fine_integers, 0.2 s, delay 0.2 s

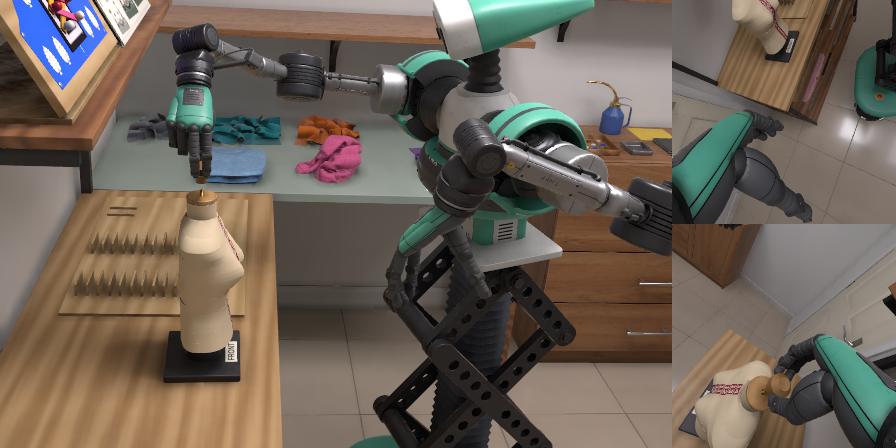R 585 41 394, 0 1 -100, 25 97 1, 25, tips 16 26 125, 24 65 125, 7 66 125, -10 43 56, -22 42 51. L 338 494 362, -23 27 -93, -60 72 36, 96, tips 15 12 123, 21 -106 124, 4 -106 125, -13 -107 122, -28 -104 102. Base. Camera 843 1387 910, -32 -85 -41, -94 33 6
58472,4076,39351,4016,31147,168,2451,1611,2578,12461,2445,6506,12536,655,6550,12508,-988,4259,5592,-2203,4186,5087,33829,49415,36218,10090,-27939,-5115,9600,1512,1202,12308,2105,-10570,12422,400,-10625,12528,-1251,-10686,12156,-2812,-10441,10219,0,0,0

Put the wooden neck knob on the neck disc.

58457,3999,37791,4004,31065,133,1008,1814,4366,11965,2257,5635,12347,625,5771,12229,-998,4282,5584,-2169,4187,5080,33816,49408,36222,10089,-27940,-5113,9600,1512,1202,12308,2105,-10570,12422,400,-10625,12528,-1251,-10686,12156,-2812,-10441,10219,5,11,0
